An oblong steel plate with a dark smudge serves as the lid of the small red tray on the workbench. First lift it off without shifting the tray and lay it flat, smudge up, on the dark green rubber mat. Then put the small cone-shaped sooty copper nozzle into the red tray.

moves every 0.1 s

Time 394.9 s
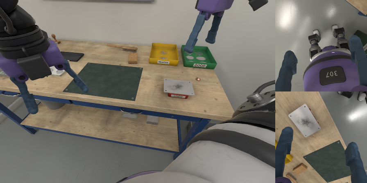C545 R548541343500600500418500443100e616503305 L451556301500600500582500557100e388514252

R500500500500500500493
R501503501500505501500
R503507502500513504487
R505510503500520506500
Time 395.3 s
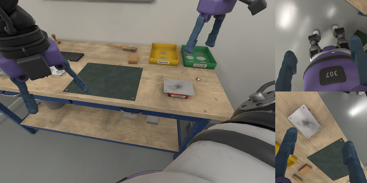C545 R549543344496600500411496454087e618505304 L451556301500600500582500557100e388513252

R507513504499526508493e511509485
R508515505499529508500e511504479
R508515505498529509493e510501476
R507516505497529509500e508497476
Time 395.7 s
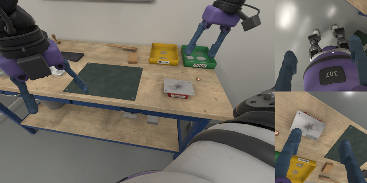C545 R552550346483598502402483496073e622508296 L451556301500600500582500557100e388514252

R507515505496529509493
R507515505495529509500
R508515505494528509494
R508515505493528509500
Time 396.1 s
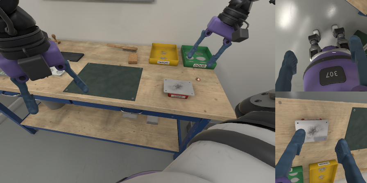C545 R555557348470595504413471541060e624507287 L451556301500600500582500557100e388514252

R508515505493528510493
R507515505492528510500
R507515505491527510493
R508515505489527510500
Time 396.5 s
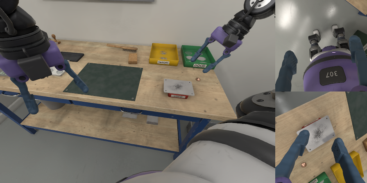C545 R558564350458590507444468576046e625505280 L451556301500600500582500557100e388514252

R508515505488526510493
R508515504488526510500
R507515504488526511494
R507514505487525511500
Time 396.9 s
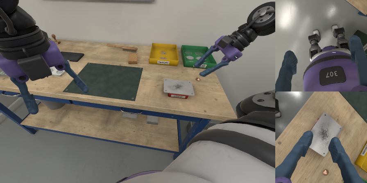C545 R562571352446584509484479597033e625505277 L451556301500600500582500557100e388514252

R508514505485524511493
R508515505484523511500
R508515505484523511493
R507515505483523511500
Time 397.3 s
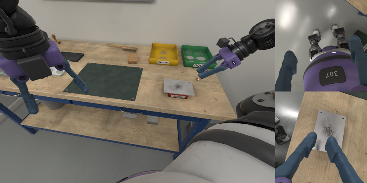C545 R565578355436576511522505597019e625506278 L451556301500600500582500557100e388514252

R507515505482522512500
R508515505481521512500
R508515505481520511500
R507515504480520511500
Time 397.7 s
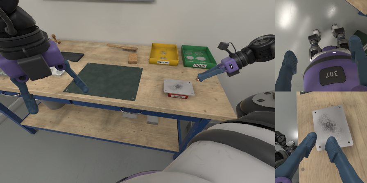C545 R569584357426566512547538579019e626509281 L451556301500600500582500557100e388514252

R507514504480519512500
R508514505479518512500
R508515505478518512500
R508515505478517512500
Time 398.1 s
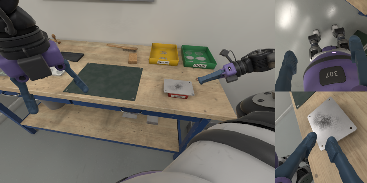C545 R572591359418556514555569546019e627513286 L451556301500600500582500557100e388514252

R508515505477516512500
R508515505477515512500
R507514505477514512500
R506512504480512511500
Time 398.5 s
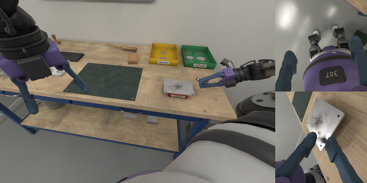C545 R576597361412545515546589506019e626518293 L451556301500600500582500557100e388514252

R505509503485508508500
R503505501491504505500
R501502500
hold
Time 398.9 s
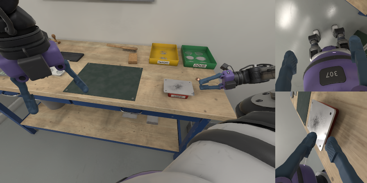C545 R577599362410540516540592493019e626520296 L451556301500600500582500557100e388514252

hold
R497508501501500503500
R494516502501501506500
R490517503501500507500
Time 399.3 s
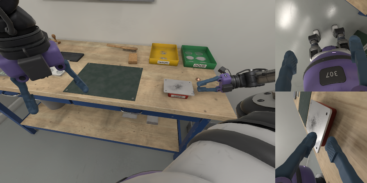C545 R575604362408535517534594494019e626524299 L451556301500600500582500557100e388514252

R487514503501500506500
R484508503
R483503503
R484500503
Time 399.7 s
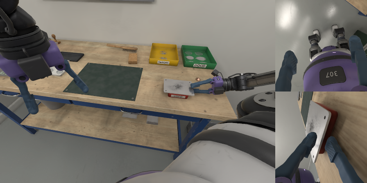C545 R568607364406531517530595494019e625528303 L451556301500600500582500557100e388514252

R487500502
R492499501
hold
R500500500
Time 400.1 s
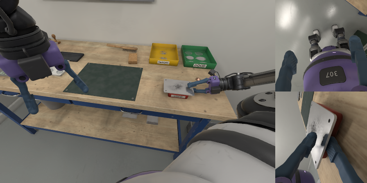C545 R565606364406531517531595494019e625528303 L451556301500600500582500557100e388514252

R501500500500500500481
hold
R500500500
hold
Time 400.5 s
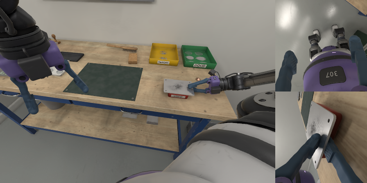C545 R565606364406531517530595494004e625528303 L451556301500600500582500557100e388514252

hold
hold
R500496500501500504500
R499491500502500509500
R498488500502500513500
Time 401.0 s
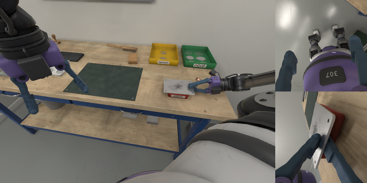C545 R565605364404524517524597496003e624529304 L451556301500600500582500557100e388514252

R496485501502500515500
R490480502503500515500
R482475503503500513500
R470473506501500508500
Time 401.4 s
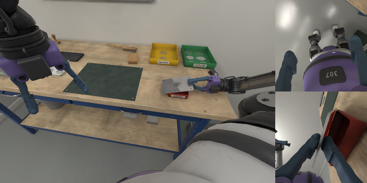C545 R561597365402503518503600500004e624532306 L451556301500600500582500557100e388514252

R459474510
R453482514500500500500
R452492518500500499500
R452498520500499498500
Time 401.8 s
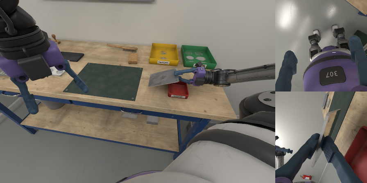C545 R541589371402503518503600499004e623533309 L451556301500600500582500557100e388514252

R451499521500500498500
R450499521500500498500
R451499521499500498500
R451500521499500498500
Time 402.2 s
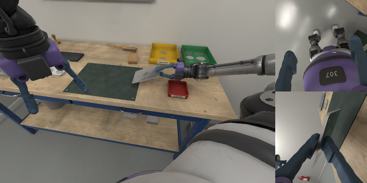C545 R520590380402509517508600498004e616540319 L451556301500600500582500557100e388514252

R451500521500500498500
R451499521500500497500
R451499522500501497500
R452499521500501498500
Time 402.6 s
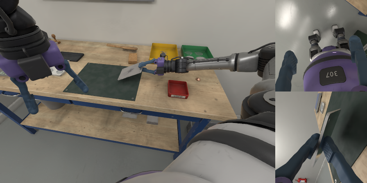C545 R498590390403514517514599498004e604547331 L451556301500600500582500557100e388514252

R454499520500500498500e465508526
R463499516e471503520
R474498512500500499500
R487499506
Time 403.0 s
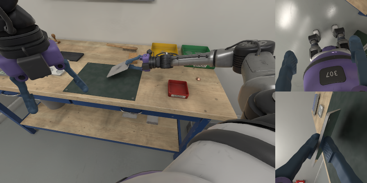C545 R482590397403518517518598497004e592549340 L451556301500600500582500557100e389513252

hold
hold
R501498500
hold
R500498500500500502500
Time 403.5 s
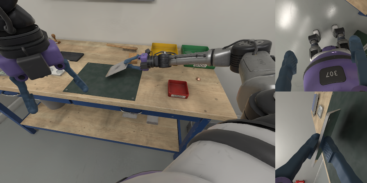C545 R481590397403518517518598497004e591549341 L451556301500600500582500557100e388513252

R499504500500500501500
R499513500500500498500
R501518500499500493500
R505519499498500489500
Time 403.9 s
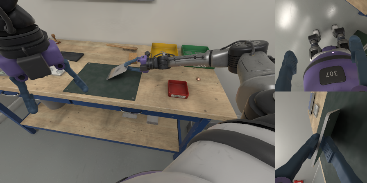C545 R481596398404524517523597496004e590549341 L451556301500600500582500557100e388513252

R507519498498500487500
R508520498498500486500
R506518498498500487500
R505514499498500490500
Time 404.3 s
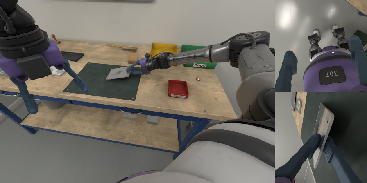C545 R484603397410540516540592493003e588543343 L451556301500600500582500557100e388513252

R503509499498500492519
R502505500
hold
R500500500
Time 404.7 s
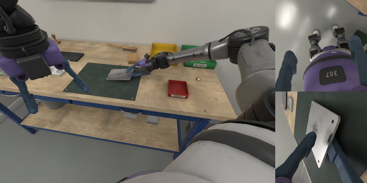C545 R485607397414548515548588491025e587541344 L451556301500600500582500557100e388513252

hold
hold
hold
hold
R503500499500500498500
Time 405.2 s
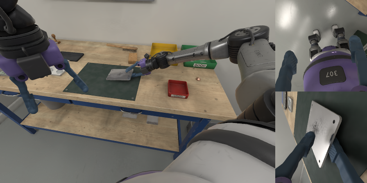C545 R485606397414549515548587491025e586541344 L451556301500600500582500557100e388513252

R507501498500500496500
R510500498499501495500
R511500499499501495500
R512499499499500496500
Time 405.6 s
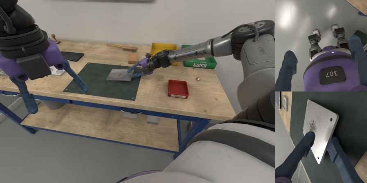C545 R488607396417554515553584490025e587537344 L451556301500600500582500557100e388513252

R512500498499500496500
R507500498
hold
R500501500
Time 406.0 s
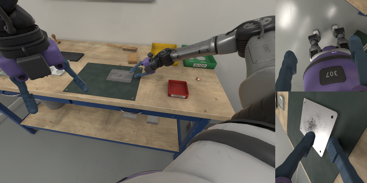C545 R492606396419557515556582490025e589534343 L451556301500600500582500557100e388513252

hold
hold
hold
R511492498504493497500e509498495
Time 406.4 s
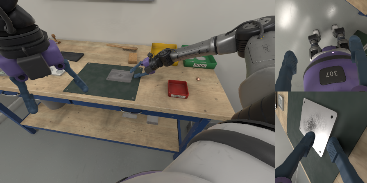C545 R492606395420558514557582491025e589534343 L451556301500600500582500557100e388513252

R525484497508485494500e519498489
R539483496512480493500e525503485
R549489496514477491514e525505484
R554495497515475490500
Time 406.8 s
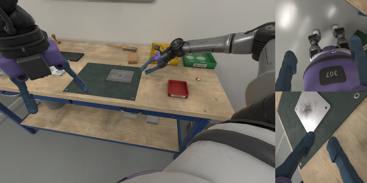C545 R510600394425566501564572525025e599535336 L451556301500600500582500557100e388514252

R554499497515474490500
R555501497514475490500
R555501497514475490500
R556501497515474490500
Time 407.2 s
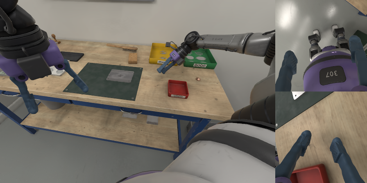C545 R535600392438578491556553564039e606536330 L451556301500600500582500557100e388513252

R556501498515474490500
R555501498514475490500
R555501498514475490500
R556502498515474490500
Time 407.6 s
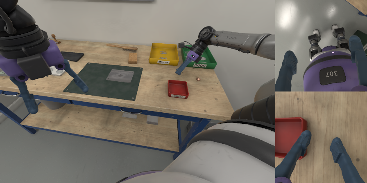C545 R560601391454588489533528590039e612538324 L451556301500600500582500557100e388513252

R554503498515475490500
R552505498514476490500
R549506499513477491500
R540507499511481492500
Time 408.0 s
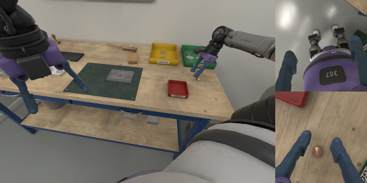C545 R583603390470595495501505600039e618541317 L451556301500600500582500557100e388513252

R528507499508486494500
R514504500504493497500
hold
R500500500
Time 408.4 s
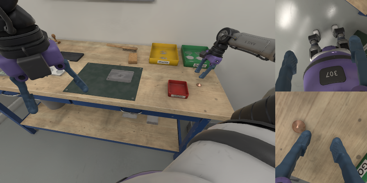C545 R588604390474597498491500600039e620542314 L451556301500600500582500557100e388513252

hold
R499501498
R496501487e506507488
R492503475e512512477
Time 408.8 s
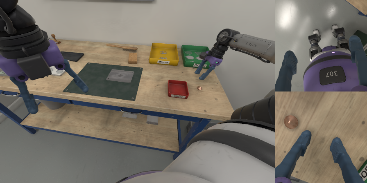C545 R587605386474597498492500600039e621543311 L451556301500600500582500557100e388513252

R491508470e512512476
R492513472e510508478
R495517484e505504488
R498517495e501502497
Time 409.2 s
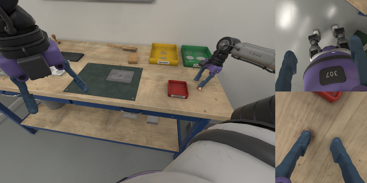C545 R584609378474597499492499600038e625547304 L451556301500600500582500557100e388514253

R500515499499500500485
R500515499
R500515499500500500500
hold
